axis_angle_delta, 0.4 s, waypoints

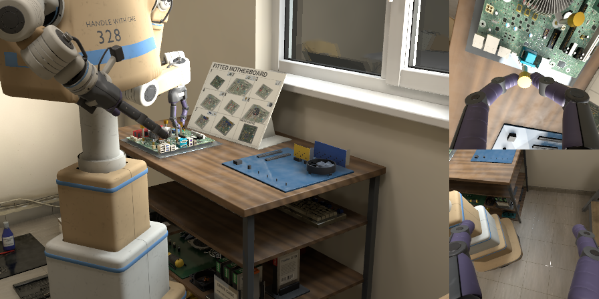R 324 -312 369, 19 74 -65, 93 -35 -12, 126, tips 0 -74 146, 0 74 147. L -61 553 113, -4 18 -98, 5 98 18, 12, tips 0 15 145, 0 -13 146. Base. Camera 921 -1224 651, -39 87 -30, 91 41 -1

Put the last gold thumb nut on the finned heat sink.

right position: 0.0 0.0 0.0
left position: -7.7 0.1 -0.1; rotation: -0.29 -0.15 0.94 17.2; gripper: 0.0; thumb: 0.0 -1.4 -0.6; index: 0.0 2.0 -1.0
